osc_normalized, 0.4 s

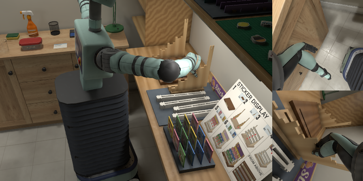R 538 -219 987, 49 -6 -87, 13 99 1, 2, tips 12 32 105, 17 47 106, 4 47 106. L 68 430 752, -24 -52 -82, -34 -74 57, 81, tips 13 10 103, 18 -89 104, 3 -90 105. Base. Camera -162 -1284 1844, 24 75 -62, 95 -32 -1

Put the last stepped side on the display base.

[0.022, 0.245, 0.225, 0.016, -0.030, 0.009, 1.00, -0.008, -0.041, 0.010, 0.000, -0.006, -0.004, 0.002, 0.008, -0.003, -0.002, -0.002, 0.001, 0.000, 0.000, 0.000, -1.00, 0.000, 0.000, 0.000, 0.000, 0.000, 0.000, 0.000, 0.000, 0.000, 0.000, 0.000, 0.000]
